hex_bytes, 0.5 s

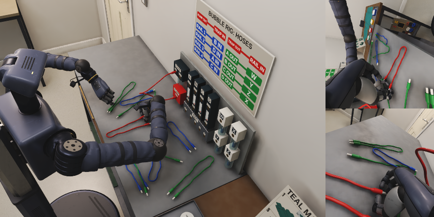R -108 1158 1081, -14 99 -7, -41 0 91, 9, tips 17 29 107, 18 62 108, 7 44 65, -9 41 58, -22 40 53. L -266 1022 1077, 54 82 19, -33 0 94, 16, tips 15 -25 124, 15 -69 125, 6 -43 74, -10 -40 66, -21 -39 60. Base. Camera 1157, 0 71 71, 100 0 0

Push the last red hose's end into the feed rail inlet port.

7F9801826800800800E838008127FE8008008008007FD8497F68048408057F783C800800800800800800D3B800800800800800800800800800800800800800800800800800800
